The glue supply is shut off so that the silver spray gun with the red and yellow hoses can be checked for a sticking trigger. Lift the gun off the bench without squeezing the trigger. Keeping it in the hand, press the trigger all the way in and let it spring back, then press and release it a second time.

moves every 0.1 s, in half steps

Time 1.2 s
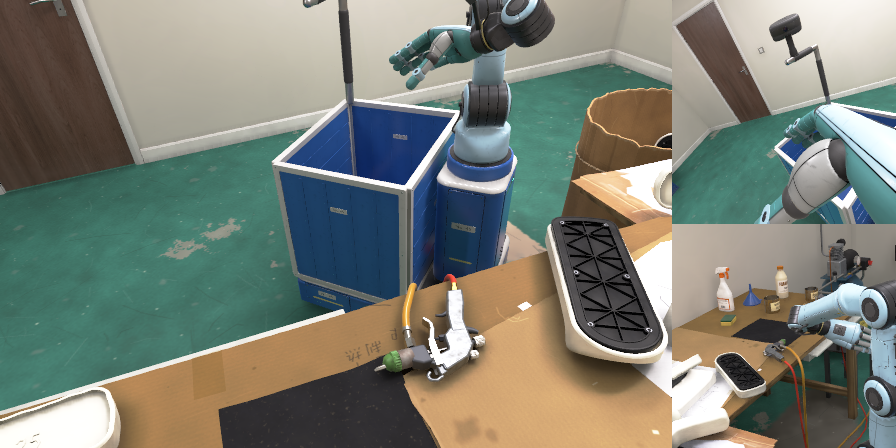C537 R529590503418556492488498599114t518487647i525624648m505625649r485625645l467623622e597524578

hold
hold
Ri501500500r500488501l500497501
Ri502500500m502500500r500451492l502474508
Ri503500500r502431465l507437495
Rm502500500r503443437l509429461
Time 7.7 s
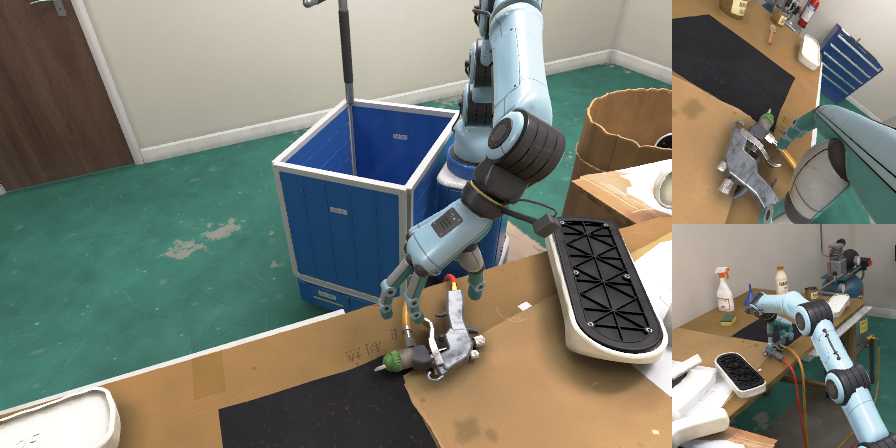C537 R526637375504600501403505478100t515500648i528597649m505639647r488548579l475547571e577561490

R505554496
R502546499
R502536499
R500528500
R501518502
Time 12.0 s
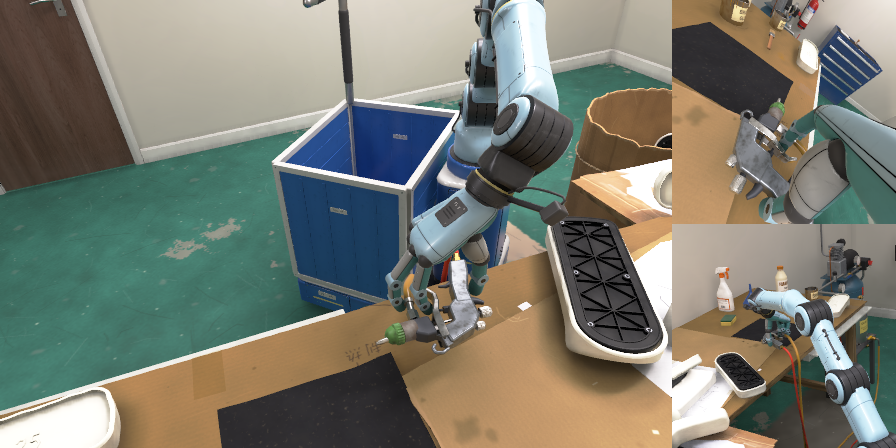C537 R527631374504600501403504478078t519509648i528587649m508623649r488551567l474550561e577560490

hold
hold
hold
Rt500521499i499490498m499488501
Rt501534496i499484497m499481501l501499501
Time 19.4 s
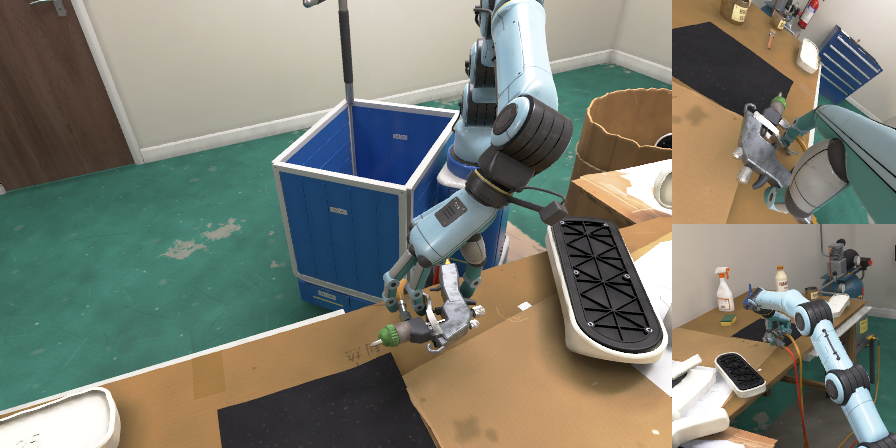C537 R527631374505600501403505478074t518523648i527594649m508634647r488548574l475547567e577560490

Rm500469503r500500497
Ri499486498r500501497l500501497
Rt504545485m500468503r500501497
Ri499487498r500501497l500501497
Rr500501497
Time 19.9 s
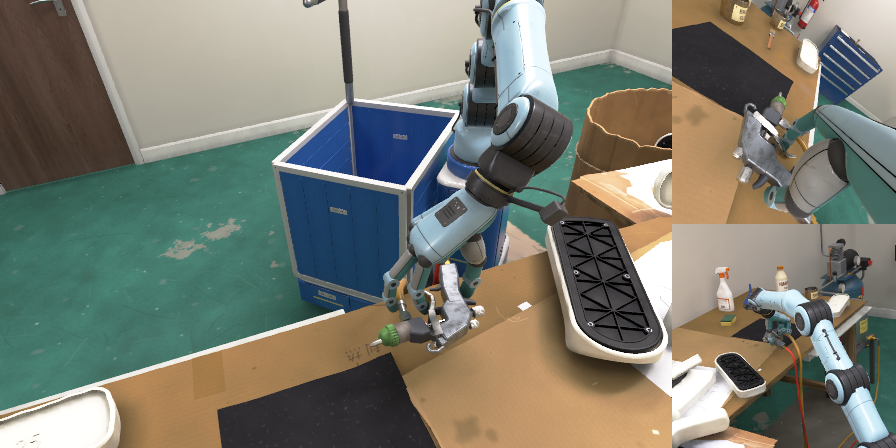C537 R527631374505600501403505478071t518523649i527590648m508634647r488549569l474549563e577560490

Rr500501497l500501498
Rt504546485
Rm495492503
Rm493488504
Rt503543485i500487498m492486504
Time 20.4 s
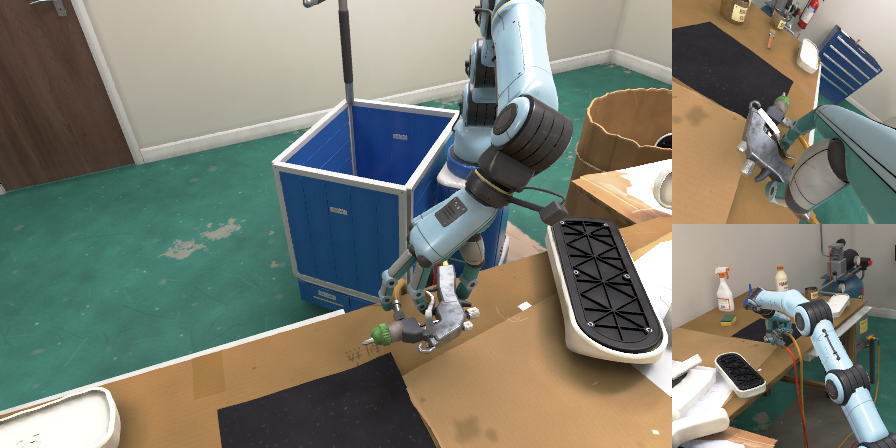C537 R527631374505600501403505478068t519530648i527590649m502642646r488550567l474550561e577560490

Rt502537486i500486497
Rt501536486m498480504
Rt500535487m499481504
hold
hold
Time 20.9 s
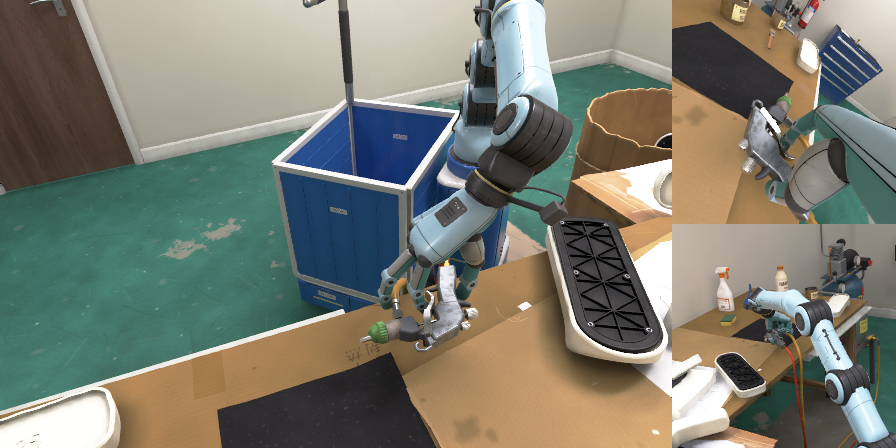C537 R527631374505600501403505478068t520530648i526591648m500642645r488550567l474550561e577560490

hold
hold
hold
R500494500500500503500
Rt498508498i502499500m507480504r500498511l501497510
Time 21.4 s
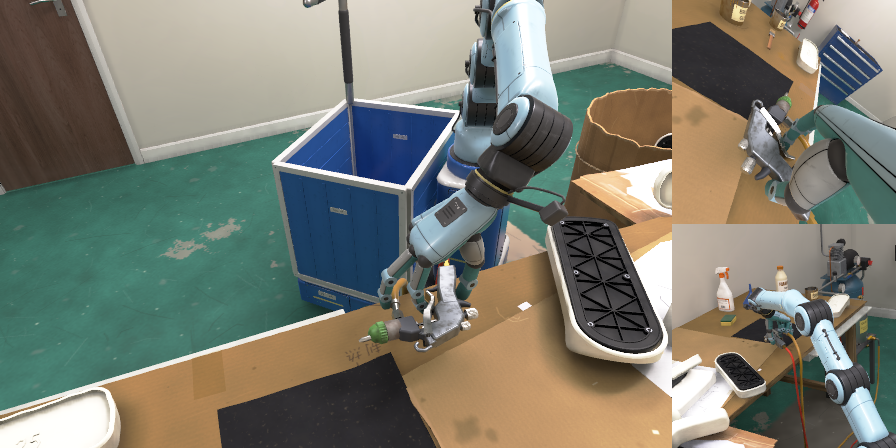C537 R527631374504600501403504478068t520530648i526591648m501642645r488550567l474549561e577560490

Rt500521495i501492500m507472505r500498509l501497507
Rt502536488i500484498m504465505r500500503l501499503
Rt503547484i500479497m499467503r500500497l501501497
Rr500500497
Rr500500497l500501497
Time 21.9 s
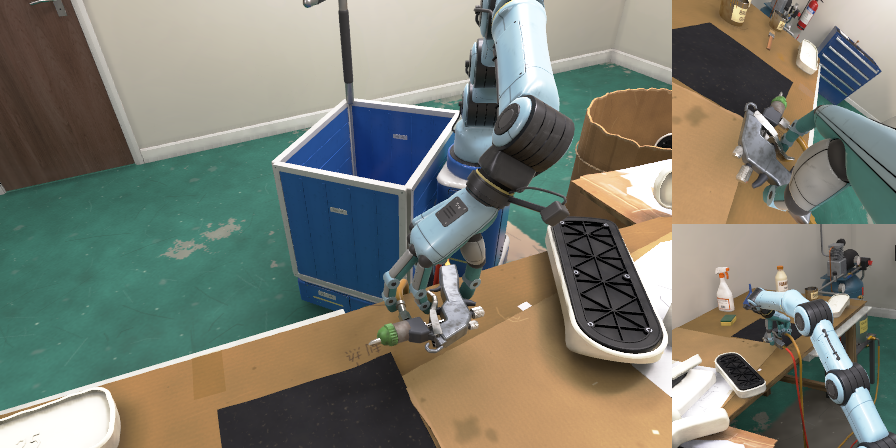C537 R527630374504600501403504478069t519524649i527587649m507634647r489548573l475548566e578560490

Rt503546484r500501497
Rr500501497l500501497
Rm500468503r499501497
hold
Rr499501498l500501498
hold
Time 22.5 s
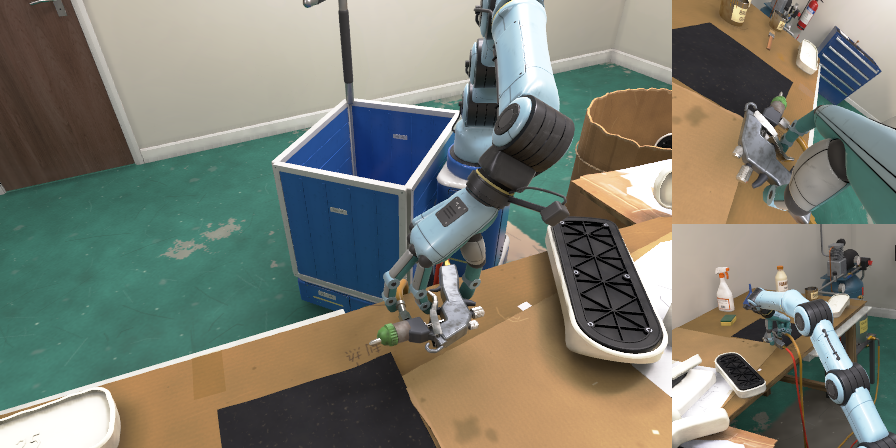C537 R527630374504600501403504478069t519524649i528586649m507635647r488550567l474549561e578560490

Ri496499501r500501499
Ri495498501
Ri495495501
Ri497487498
Ri499484497
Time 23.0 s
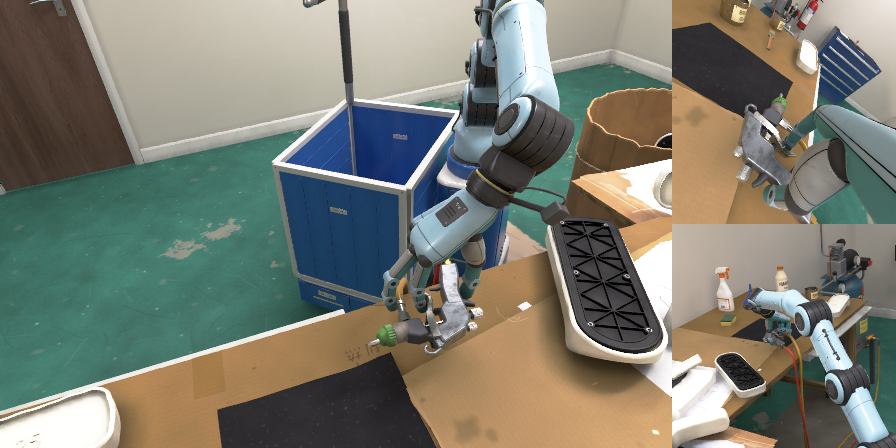C537 R527631374504600501403504478071t519524649i521591650m506635647r488550567l474550560e578560490

hold
hold
hold
hold
hold
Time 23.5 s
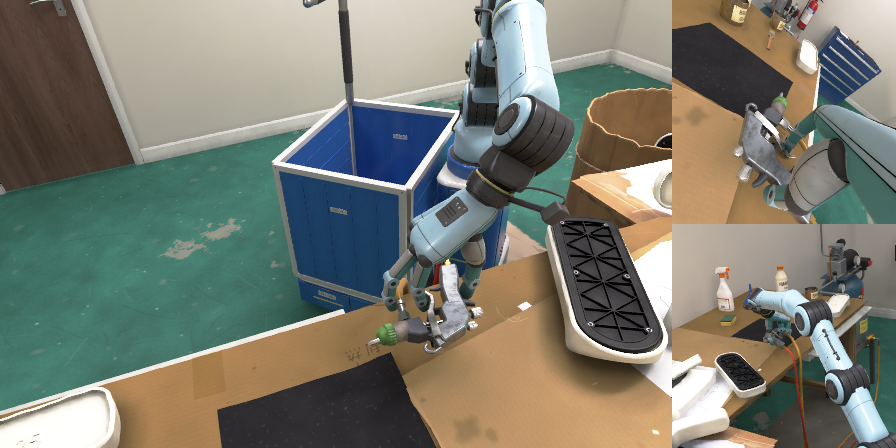C537 R527630374504600501403504478070t519524649i521589650m506635647r488550567l474550560e578560490

hold
Ri505501499
Ri506504499
Ri506504499
Ri505495499
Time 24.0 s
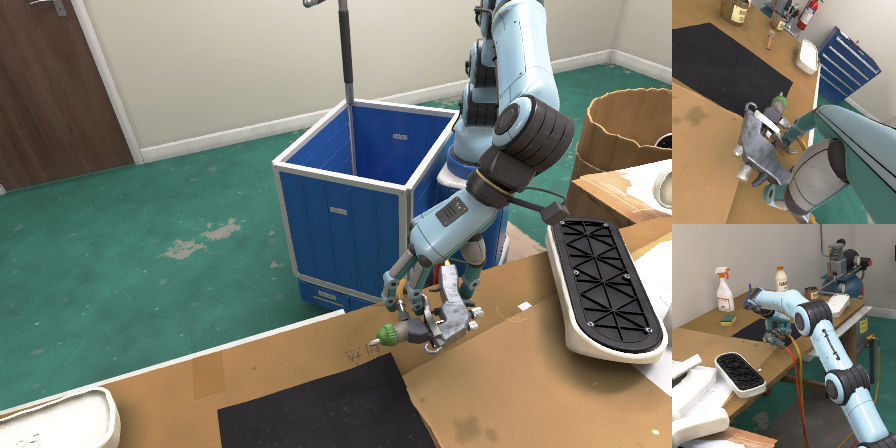C537 R527631374504600501403504478075t520525649i526600649m507635647r488550567l474550560e578560490

Ri504488499
Rm499466503
hold
hold
hold
Ri494500501
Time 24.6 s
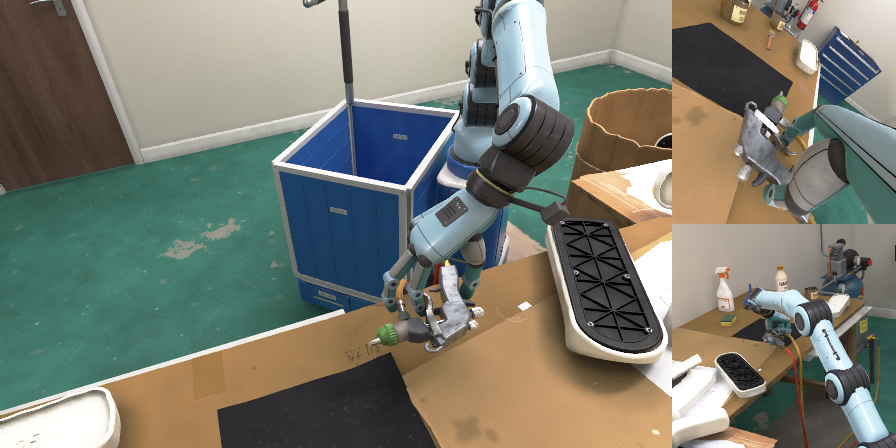C537 R527630374504600501403504478073t520524649i529596649m508635647r488550567l474550560e578560490

hold
Ri494498501
Ri496492500
Ri499488499m502466503
Ri502489499
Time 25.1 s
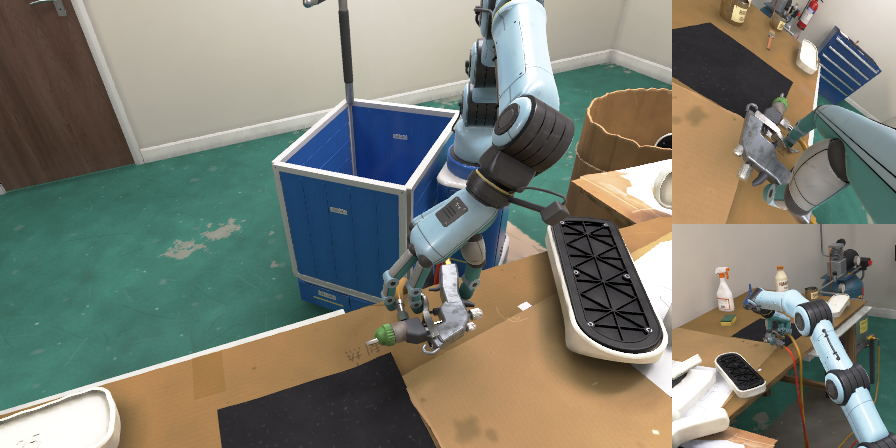C537 R527631374504600501403504478075t520525649i521600650m505635647r488550567l474550560e578560490

hold
hold
hold
hold
Ri500505500
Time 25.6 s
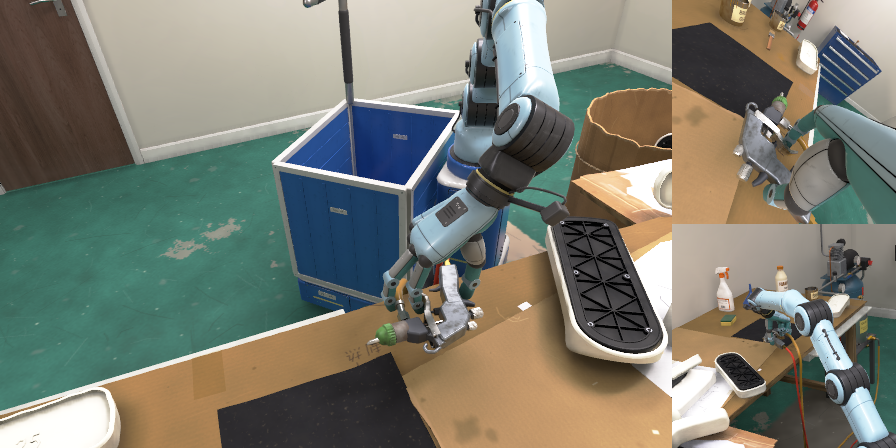C537 R527630374504600501403504478074t520525649i523598650m506635647r488550567l474550560e578560490

Ri500508500
Ri500508500
Ri500503500m501464504
Ri500497500m502463504
Ri500495500
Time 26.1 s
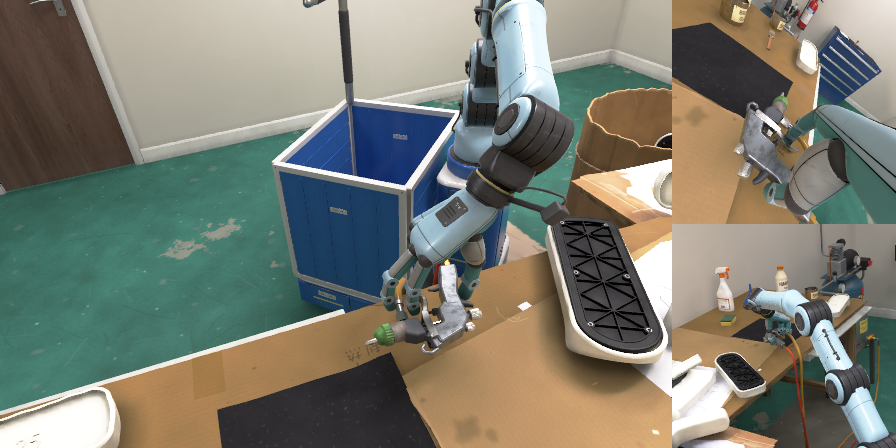C537 R527631374504600501403504478076t520527649i523605650m505637646r488550567l474550560e577560490

hold
hold
hold
R507512505
R512532506
R518548506
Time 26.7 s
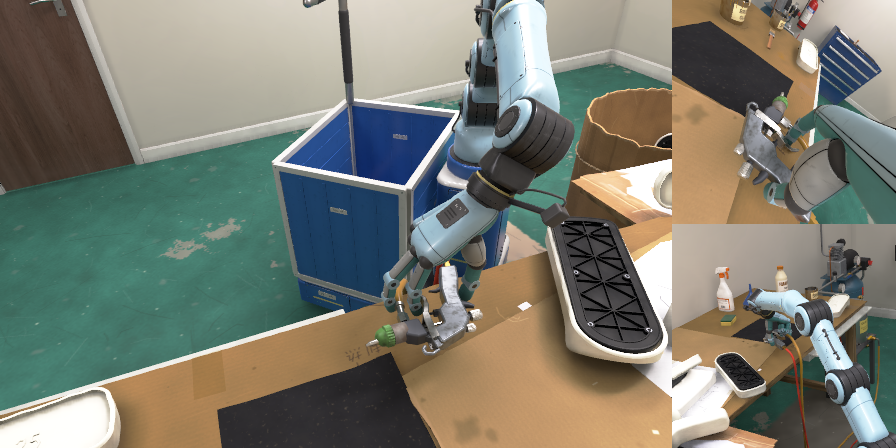C537 R527631374504600501403504478075t520527649i523603650m506637646r488550567l474550560e578560490

R517554505
R511548504
R505544503
R501538502
R501530502
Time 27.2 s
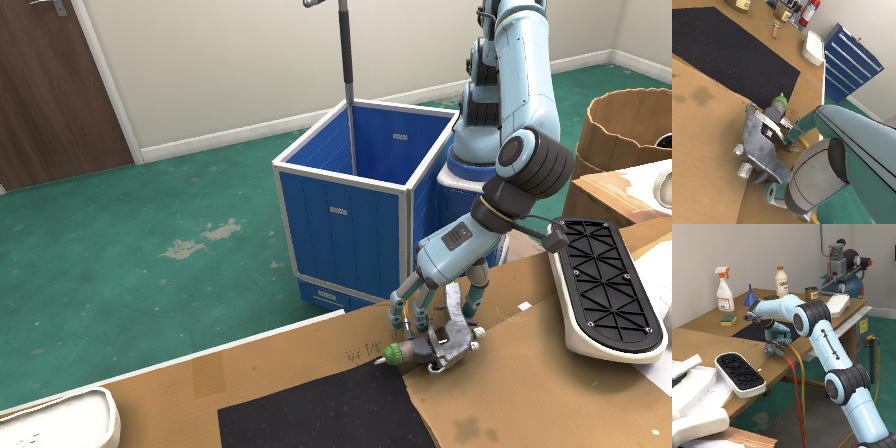C537 R530643375504600501403504478075t520527649i523603650m506637646r488550567l474550560e579561489

R500524500
R500518500
R500510500
hold
hold
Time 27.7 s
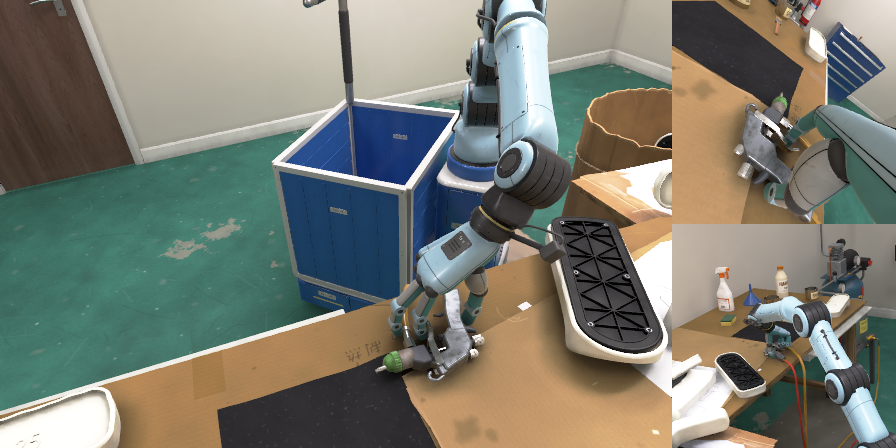C537 R530647375504600501403504478075t520527649i523603650m506637646r488550567l474550560e578561489

hold
Ri500496500
Rt497508498i500502500m501499501
Rt492474498i500505500m500516494
Rt492472498i500508500m501516494
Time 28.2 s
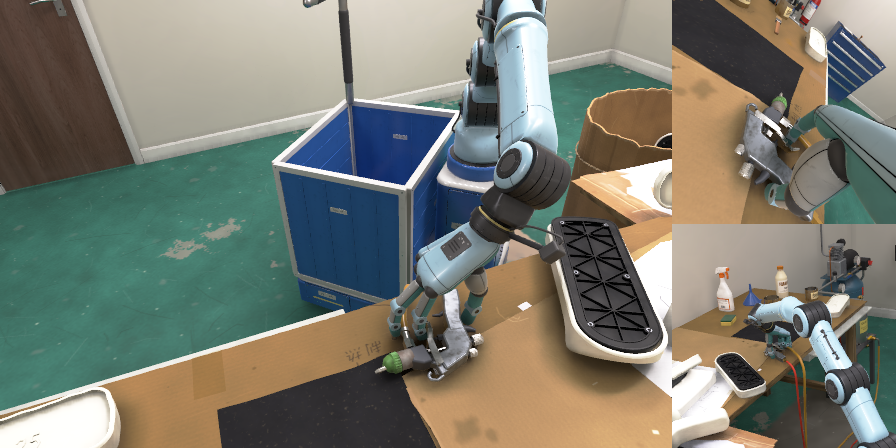C537 R530647375504600501403504478078t518526648i523604650m506641645r488550567l474550560e578562489

Rt494474498m501516493
R500504500500498500500t499493499i501500500m500505499
Rt501506500i501497499m499498502
Rt501509501i501497500m499495504
Rt501508501i502495500
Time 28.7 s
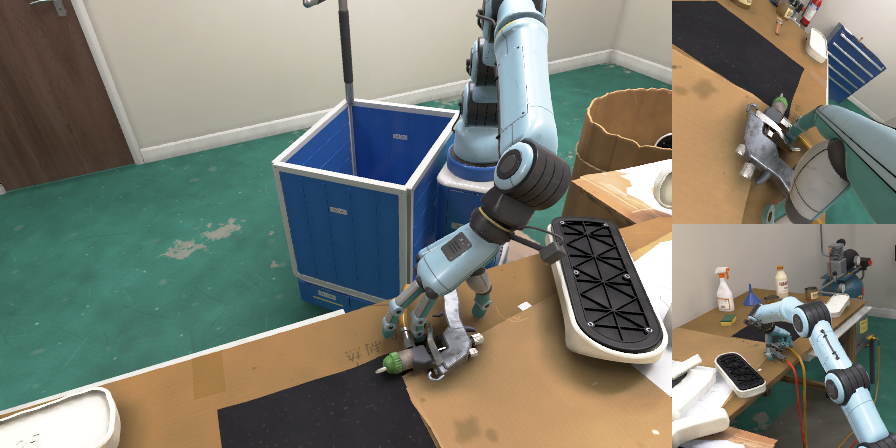C537 R530647375504600501403504477108t512506647i524609649m506654642r488550567l474550560e578561489

Ri503493500
Ri503492500
hold
Ri500496501
Ri498498501
Ri496500501
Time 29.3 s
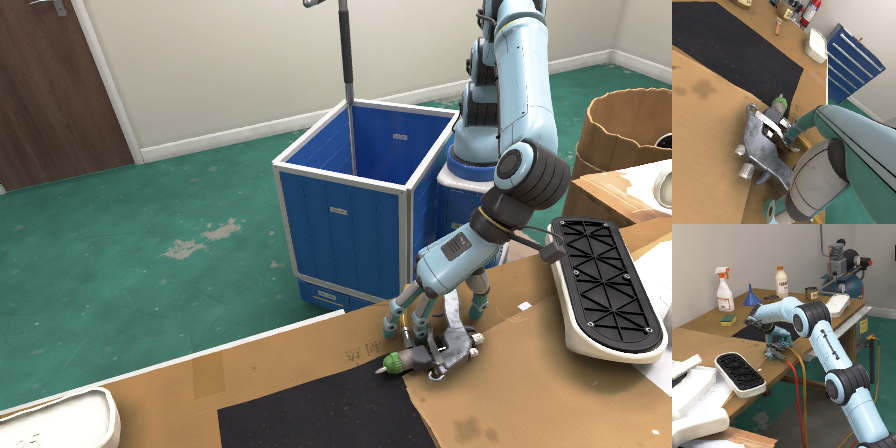C537 R530647375503600501403503477100t513510648i525604650m506652643r488550567l474550560e578561489

Ri495502500
R501494502i495504500
R500482503i497505499
R498462501i501504499
R500442500i504500499
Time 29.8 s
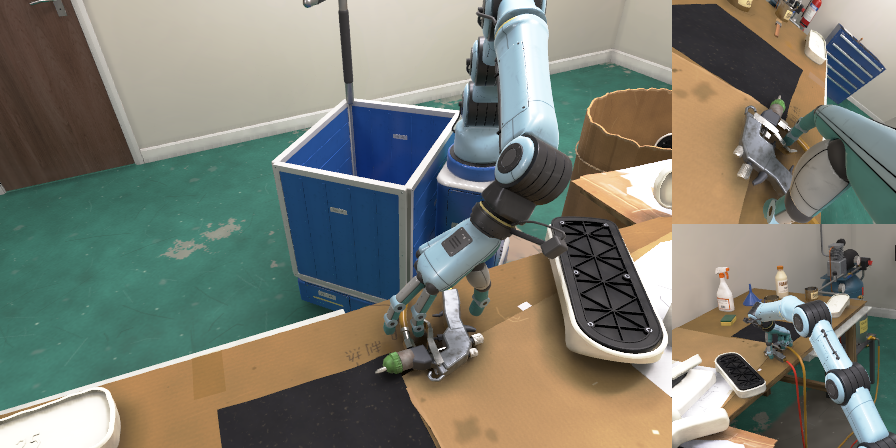C537 R530644375504600501403504477103t513510648i522610649m506652643r488550567l474550560e579561489

R505424516491500502500i504498500m499500500
R515412544479500506500i502497500
R523402571467500510500
R528398585461500513500
R531398590460500514500
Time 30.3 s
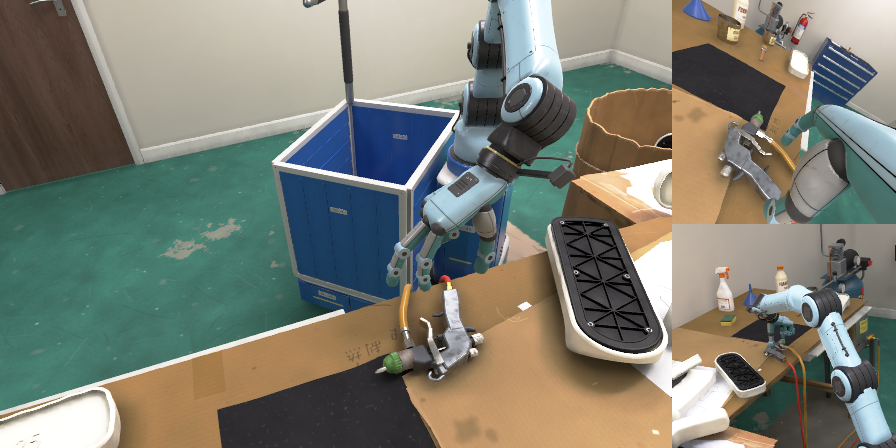C537 R533626384498599484403495477101t513510648i524607649m505652643r488550567l474550560e583547505

R531398590460500514500
R531400590460500514500
R532402589459500512500
R526420571467500510500
R518450545
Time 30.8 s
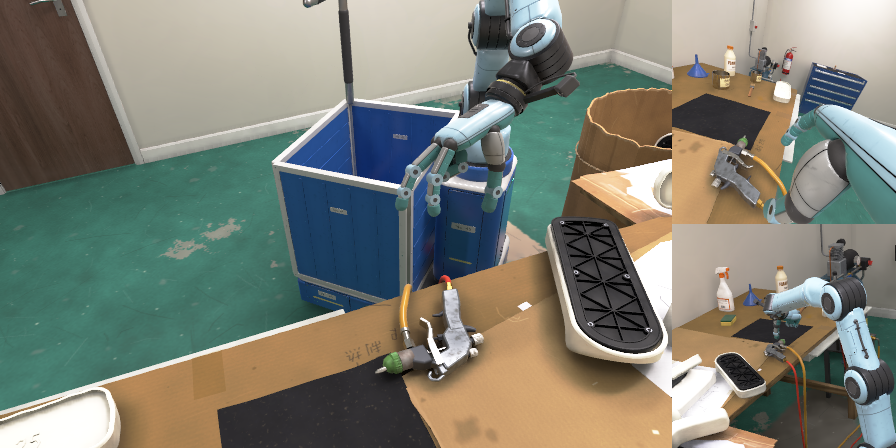C537 R538606400490590458404480481101t513510648i524607649m505652643r488550567l474550560e590531535

hold
hold
hold
hold
hold
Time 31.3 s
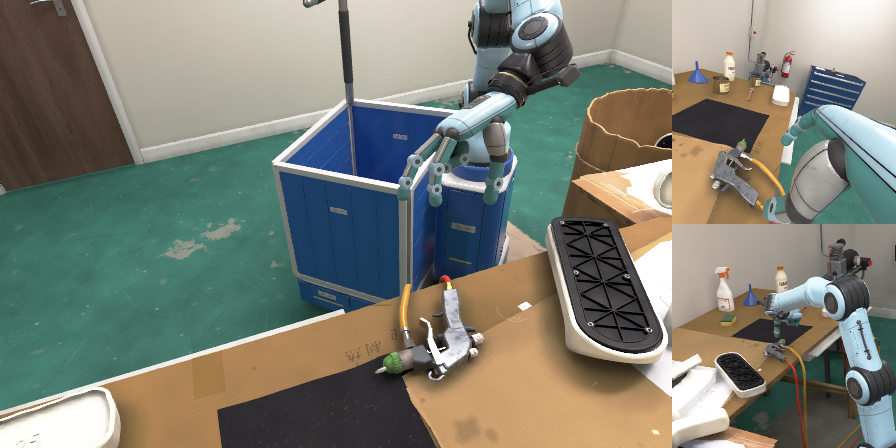C537 R539605401489589457404479481101t513510648i524607649m505652643r488550567l474550560e591530538

hold
hold
hold
hold
hold
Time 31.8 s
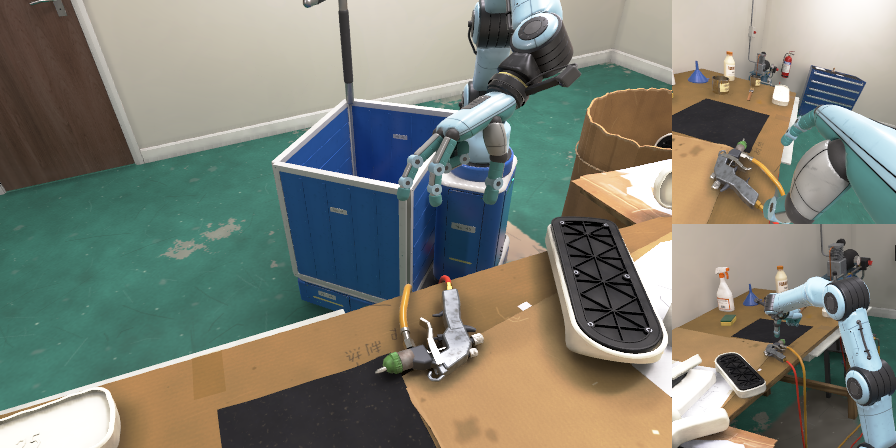C537 R539605401489589457404479481101t513510648i524607649m505652643r488550567l474550560e591530538

done
